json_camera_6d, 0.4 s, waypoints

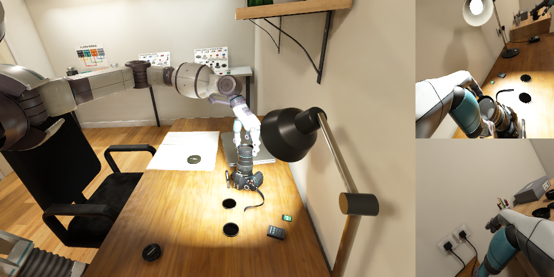R -55 446 95, 86 4 51, 49 21 -85, 119, tips 21 -14 152, 30 130 154, 6 130 155. L 151 38 843, 2 91 41, -63 -30 72, 41, tips 21 -17 153, 21 -99 155, 9 -56 79. Base. Camera 1348, -9 -88 -47
{"right": {"position": [-0.055, 0.446, 0.095], "rotation": [0.139, -0.977, -0.161, 0.491, 0.209, -0.845], "gripper": 0.119, "thumb": [0.021, -0.014, 0.152], "index": [0.030, 0.130, 0.154], "middle": [0.006, 0.130, 0.155]}, "left": {"position": [0.151, 0.038, 0.843], "rotation": [-0.777, 0.273, -0.568, -0.629, -0.302, 0.716], "gripper": 0.041, "thumb": [0.021, -0.017, 0.153], "index": [0.021, -0.099, 0.155], "middle": [0.009, -0.056, 0.079]}, "base": [0.000, 0.000, 0.000]}

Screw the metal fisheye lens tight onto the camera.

{"right": {"position": [-0.055, 0.446, 0.094], "rotation": [0.139, -0.977, -0.161, 0.491, 0.209, -0.845], "gripper": 0.119, "thumb": [0.021, -0.014, 0.152], "index": [0.030, 0.130, 0.154], "middle": [0.006, 0.130, 0.155]}, "left": {"position": [0.150, 0.038, 0.842], "rotation": [-1.000, 0.004, 0.022, 0.018, -0.406, 0.914], "gripper": 0.026, "thumb": [0.022, -0.028, 0.152], "index": [0.022, -0.087, 0.154], "middle": [0.009, -0.056, 0.079]}, "base": [0.000, 0.000, 0.000]}
